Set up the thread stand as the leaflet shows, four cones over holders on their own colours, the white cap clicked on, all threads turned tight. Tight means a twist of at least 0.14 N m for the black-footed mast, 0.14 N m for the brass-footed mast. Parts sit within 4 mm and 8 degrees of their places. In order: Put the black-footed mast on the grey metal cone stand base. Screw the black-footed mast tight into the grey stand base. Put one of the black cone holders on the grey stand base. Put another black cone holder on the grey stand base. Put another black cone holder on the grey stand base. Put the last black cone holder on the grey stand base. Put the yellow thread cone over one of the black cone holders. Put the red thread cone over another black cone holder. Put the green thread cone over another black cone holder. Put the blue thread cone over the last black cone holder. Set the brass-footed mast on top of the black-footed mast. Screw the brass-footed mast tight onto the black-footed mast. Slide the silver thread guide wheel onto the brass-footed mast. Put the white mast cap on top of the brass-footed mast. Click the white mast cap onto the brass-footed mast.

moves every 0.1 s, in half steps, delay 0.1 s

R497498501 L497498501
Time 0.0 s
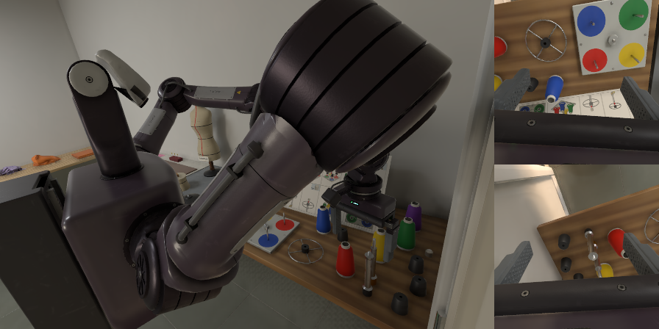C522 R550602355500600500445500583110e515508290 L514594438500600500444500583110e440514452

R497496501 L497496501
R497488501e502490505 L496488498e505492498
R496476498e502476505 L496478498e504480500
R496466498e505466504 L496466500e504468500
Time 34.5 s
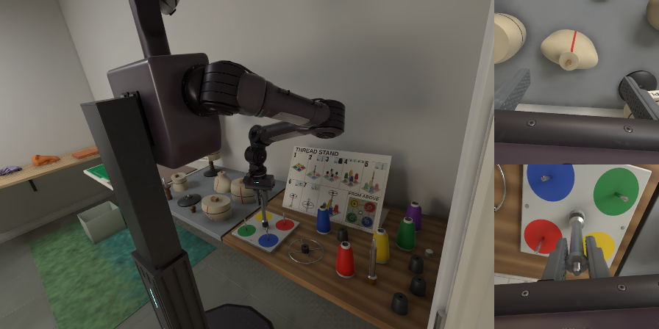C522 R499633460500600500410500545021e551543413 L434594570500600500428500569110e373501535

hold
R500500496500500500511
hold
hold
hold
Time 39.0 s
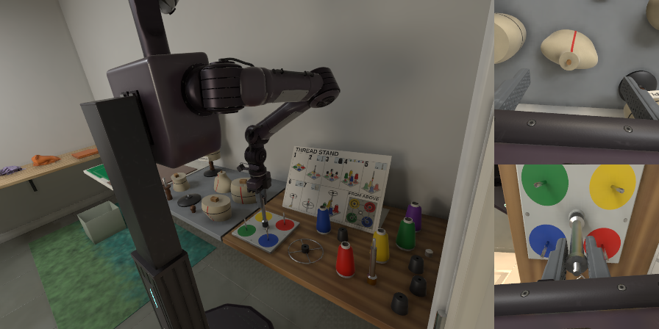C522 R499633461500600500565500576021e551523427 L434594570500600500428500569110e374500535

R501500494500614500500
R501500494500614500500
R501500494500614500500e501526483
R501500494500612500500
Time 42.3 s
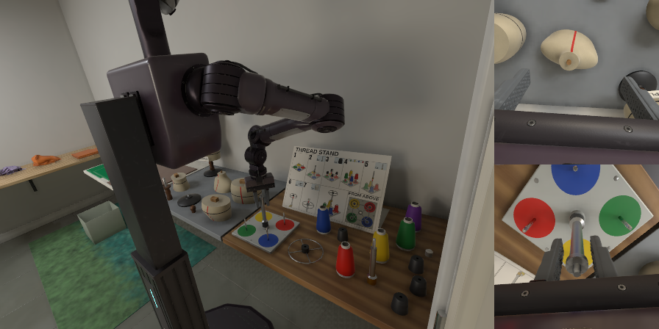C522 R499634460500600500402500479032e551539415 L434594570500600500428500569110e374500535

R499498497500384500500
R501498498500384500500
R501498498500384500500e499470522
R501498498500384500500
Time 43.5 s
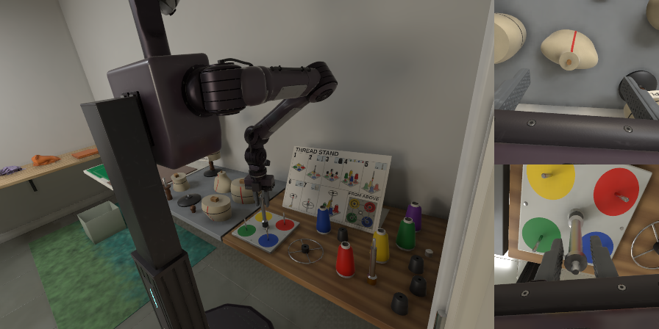C522 R499633460500600500596500471032e550519430 L434594570500600500428500569110e373501535

R502500496500384500500e499498502
R499498497500384500500e499500502
R499498497500384500500e500502500
R499498497500384500500e500502500
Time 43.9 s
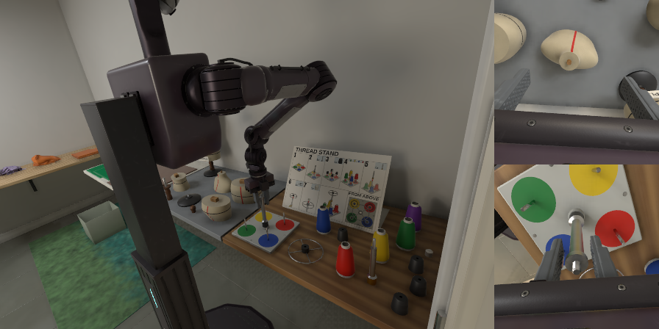C522 R499633460500600500584500555032e549518430 L434594570500600500428500569110e373501535

R501500498500384500500e503500499
R501500498500382500500e502496501
R501498498500382500500e503500497
R499498497500384500500
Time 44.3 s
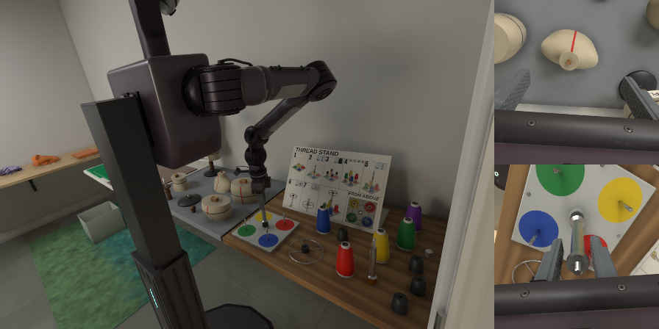C522 R499633460500600500510500599032e549518430 L434594570500600500428500569110e373501535

R499500497500392500468
R501500498500432500500
hold
hold
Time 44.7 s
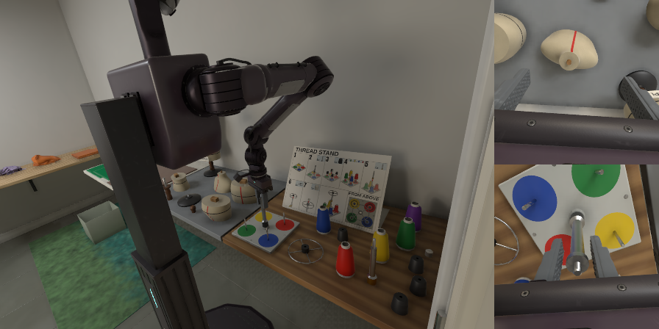C522 R499634460500600500450500587032e548515433 L434594570500600500428500569110e373501535

R500498496
R499498497500500500500
hold
hold
R500498496500508500500
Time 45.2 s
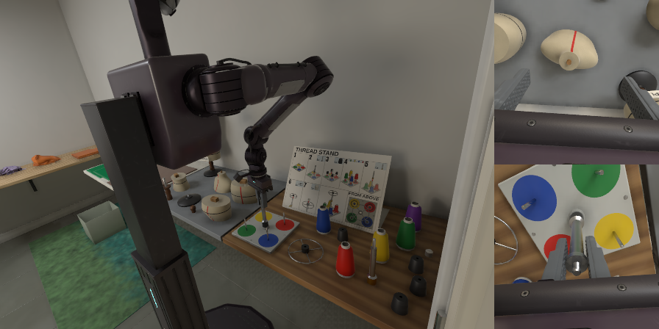C522 R499634461500600500450500587021e548515433 L434594570500600500428500569110e373501535

R500498496500550500500
R500498496500594500500
R500498496500614500500
R500498496500616500500
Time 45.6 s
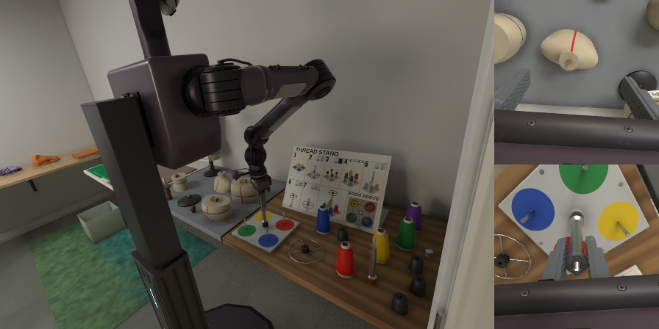C522 R499634461500600500484500599021e549518430 L434594570500600500428500569110e373501535

R500498496500618500500
R500498496502618501500
R500498496502618501500
R500498496502618501500
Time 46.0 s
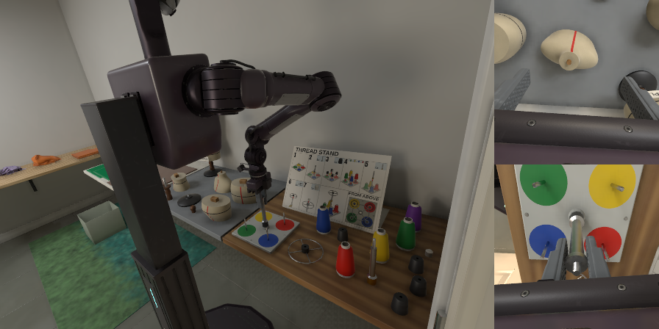C522 R499634460500600500566500575021e551526424 L434594570500600500428500569110e373501535

R500498496500618500500
R500498496500618500500e499526482
R500500496500618500500
R500500496500618500500
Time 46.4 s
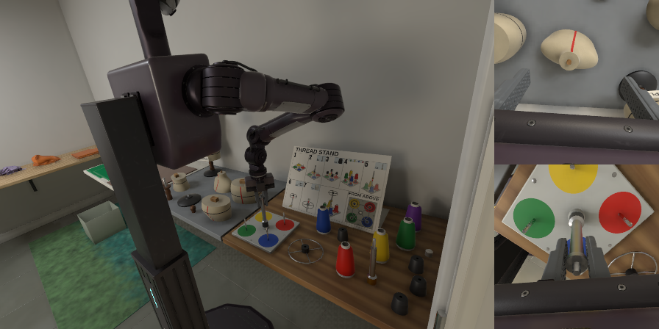C522 R499634460500600500600500495021e552533419 L434594570500600500428500569110e373501535

R502500496500618500500
R502500496501618498500
R502500496501618498500e495524487
R502500496500618500500e500502500
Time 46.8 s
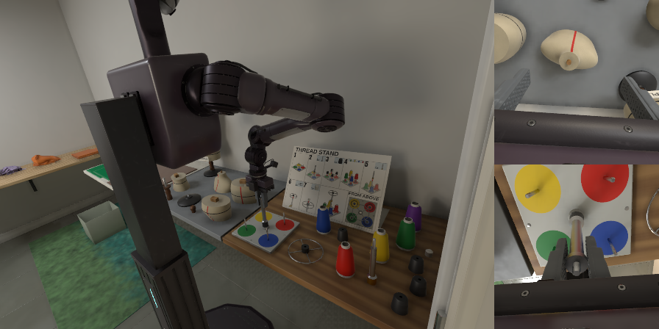C522 R499634460500600500559500419021e551540415 L434594570500600500428500569110e373501535

R500500496500618500500
R500500496500618500500e500496504
R502500496500618500500
R500500496500618500500e499498502
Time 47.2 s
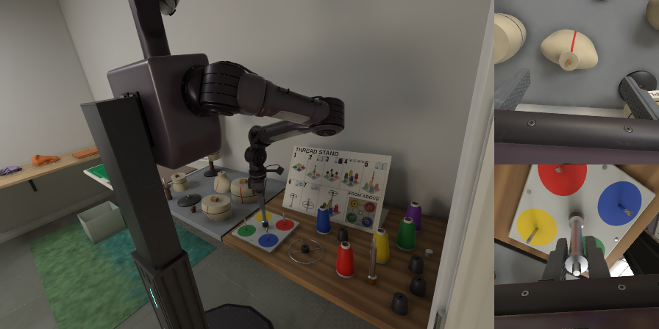C522 R499634460500600500474500403021e551541414 L434594570500600500428500569110e373501535

R500500496500618500500e501496503
R500500496500618500500e503494503
R500500496500618500500e501498503
R500500496500618500500
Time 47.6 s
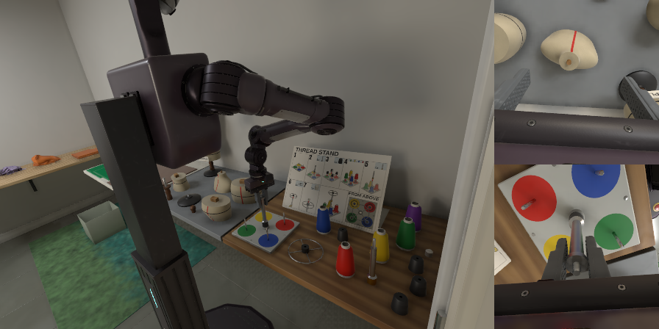C522 R499634461500600500409500460021e551540414 L434594570500600500428500569110e373501535

R500500496500618500500
R501500494500610500500
R500500496500568500500e497508497
R500500496500524500500
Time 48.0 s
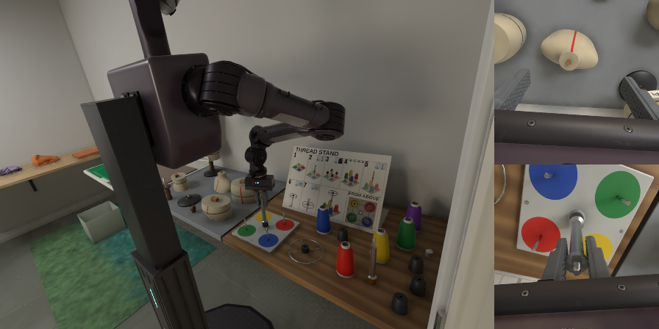C522 R499634461500600500410500544021e550545411 L434594570500600500428500569110e373501535

hold
hold
R500500496500500500511
hold
hold
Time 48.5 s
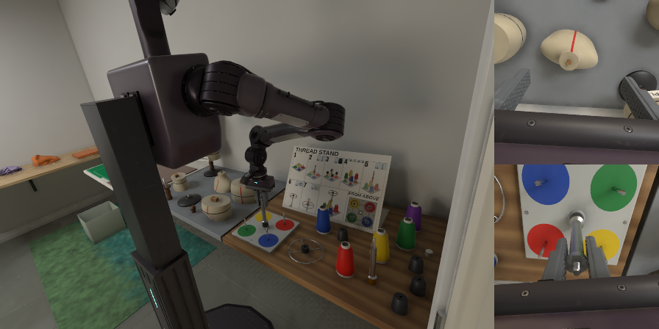C522 R499634461500600500415500553021e550544412 L434594570500600500428500569110e373501535

hold
R501498498500494500500
R500498500500460500500
R498498499500422500500e506472520
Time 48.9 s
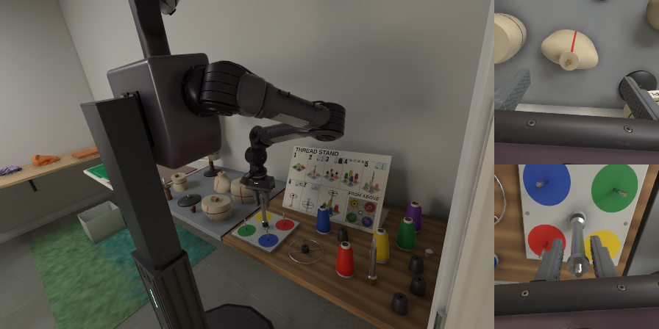C522 R499634460500600500414500551032e550544412 L434594570500600500428500569110e374501535

R499498497502406501500e509456528
R501498498502404501500
R501500498500404500500
R500500496500404500500
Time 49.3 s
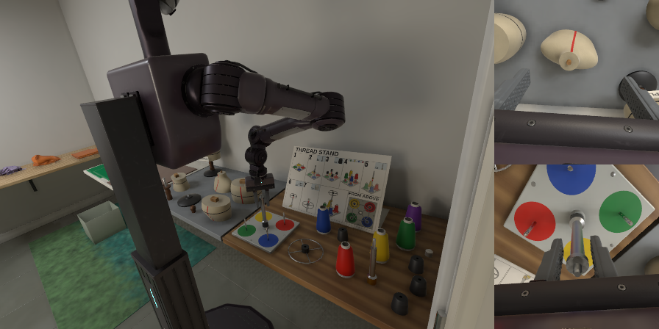C522 R499634460500600500402500480032e552537417 L434594570500600500428500569110e373501535

R500498496500404500500e501476518
R499498497500410500468
R499498497500444500500e499494506
hold
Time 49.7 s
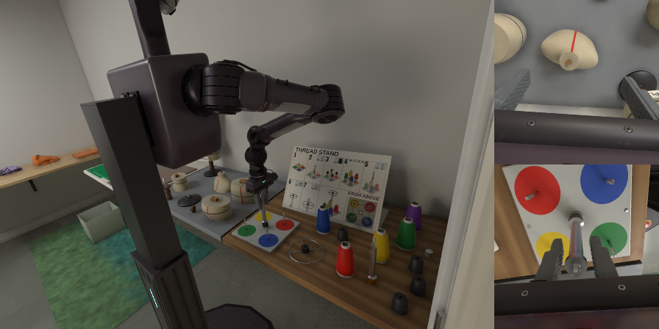C522 R499634460500600500432500427032e552533419 L434594570500600500428500569110e373500535

hold
R501500498
hold
R499500497500506500500
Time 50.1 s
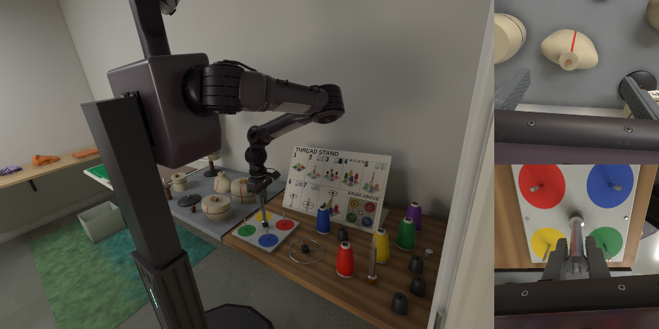C522 R499634460500600500438500421021e552533419 L434594570500600500428500569110e373500535

R499500497500538500500
R499500497502574501500
R500500496500592500500
R500500496500596500500e497520488
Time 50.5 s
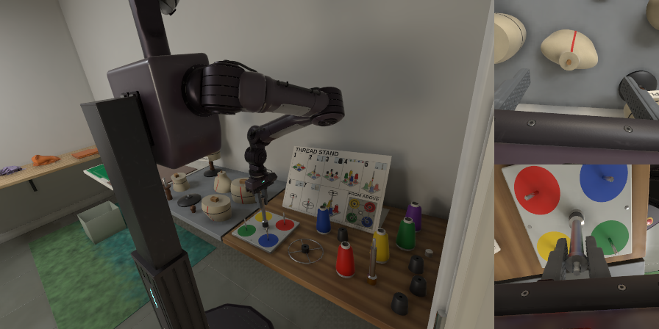C522 R499634460500600500414500448022e552537416 L434594570500600500428500569110e373501535

R500500496500596500500
R500500496500594500500
R501500498500594500500
R501500498500588500510e497516492
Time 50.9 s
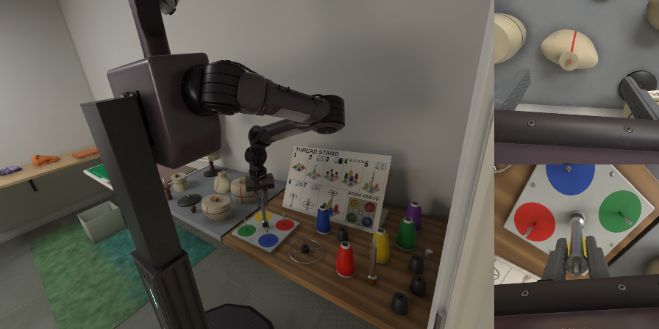C522 R499634460500600500400500508022e551540414 L434594570500600500428500569110e373500535

R501500498500556500500
R501500498500522500500
hold
hold
